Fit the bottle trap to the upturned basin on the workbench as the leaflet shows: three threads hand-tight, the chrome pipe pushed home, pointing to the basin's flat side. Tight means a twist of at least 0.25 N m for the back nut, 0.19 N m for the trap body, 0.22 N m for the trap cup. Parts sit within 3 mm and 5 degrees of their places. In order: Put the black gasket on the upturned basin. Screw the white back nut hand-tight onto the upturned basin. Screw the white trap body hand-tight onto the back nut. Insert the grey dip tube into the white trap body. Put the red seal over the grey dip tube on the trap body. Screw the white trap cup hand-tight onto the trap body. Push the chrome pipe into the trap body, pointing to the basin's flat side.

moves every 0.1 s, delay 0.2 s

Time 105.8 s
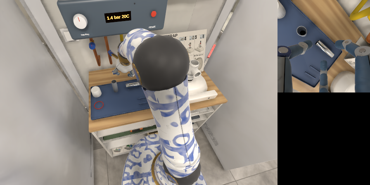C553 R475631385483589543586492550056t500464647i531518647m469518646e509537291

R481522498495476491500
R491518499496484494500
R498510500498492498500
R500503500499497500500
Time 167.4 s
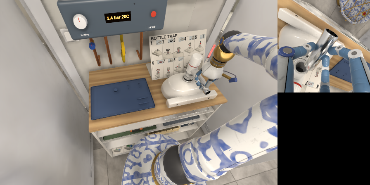C553 R583625354499600502403499474026t500472646i512513643m488513643e572538275

hold
hold
R500499500501500499500
hold
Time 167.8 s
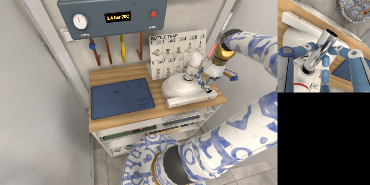C553 R584626357499600501402500478026t500472646i512513643m488513643e575540278

R500500500500500500500
hold
hold
R500499503500499500500
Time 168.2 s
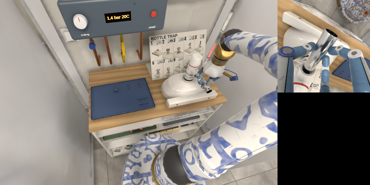C553 R584626357500600501402500478026t500472646i512513643m488513643e574540278

R500499506501498500500
R499500508
R499500506
R499500503
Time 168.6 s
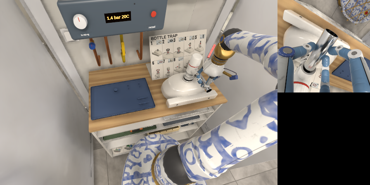C553 R584626358500600502403500477026t500472646i512513643m488513643e575540279

hold
hold
R498499506
R497500512500500499500
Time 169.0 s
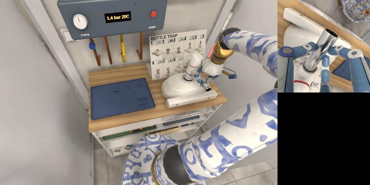C553 R584626360500600502403500476026t500472646i512513643m488513643e575541280

R496500515501500498500
R496500513501500498500
R497500510
R498500508
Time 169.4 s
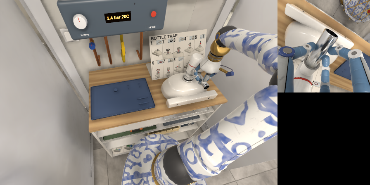C553 R583626364501600503403502476026t500472646i512513643m488513643e576542283

hold
hold
hold
R500500501
